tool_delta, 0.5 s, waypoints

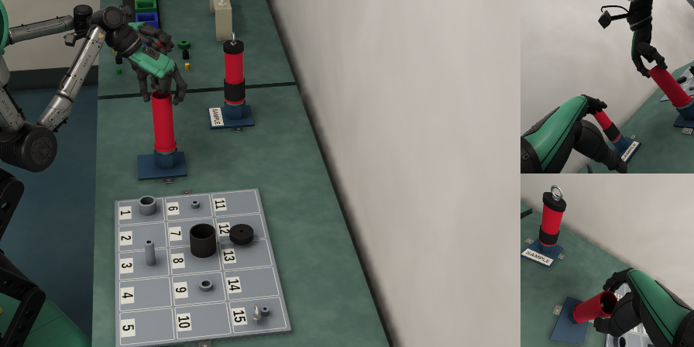R -230 1000 1729, 0 100 -1, 100 0 -9, 52, tips 15 13 125, 24 80 126, 6 80 125, -10 41 58, -22 40 52. L -279 1028 1958, 64 70 -32, -63 71 31, 96, tips 15 12 123, 21 -106 124, 4 -106 125, -12 -107 122, -28 -104 102. Base. Camera 1184, 0 58 82, 100 0 0

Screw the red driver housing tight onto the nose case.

R499498501500500389501t500500500i500501500m500501500r500499508l501499505 L500500500500500500500 B500500500
